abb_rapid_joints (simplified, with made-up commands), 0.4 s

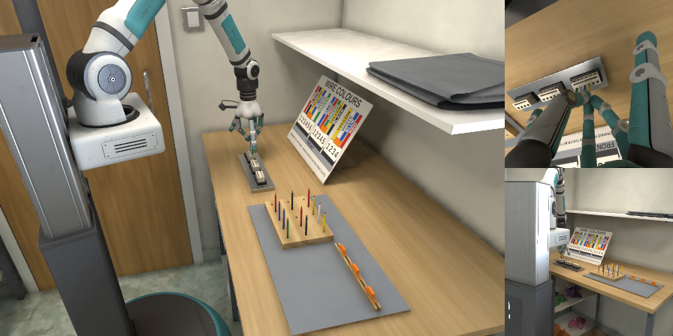R joints -21 41 107 1 31 20, 532 186 105, 0 0 -100, 100 2 0, 1, tips 0 -7 147, 100 -33 140, 6 7 147, -6 7 148, -90 -29 145. Torso joints 774. Base. Camera 23 -912 630, 37 80 -48, 90 -44 -4
MoveAbsJ [-21.2,41.0,107.5,0.6,31.5,19.7], v10, fine, tool0;
g_MoveTo 1.2;
Set_thumb [0.0,-7.5,146.7];
Set_index [100.0,-32.7,139.9];
Set_middle [5.9,6.7,146.8];
Set_ring [-5.9,7.3,147.6];
Set_little [-90.2,-28.9,144.9];
Set_torso [773.8];
Set_base [0.0,0.0,0.0];

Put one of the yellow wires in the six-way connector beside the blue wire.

MoveAbsJ [-21.2,41.3,107.4,0.7,31.2,19.7], v10, fine, tool0;
g_MoveTo 0.0;
Set_thumb [0.0,-1.8,143.3];
Set_index [99.9,-32.5,140.3];
Set_middle [2.7,2.8,143.5];
Set_ring [-1.5,-0.5,142.6];
Set_little [-90.5,-28.9,144.7];
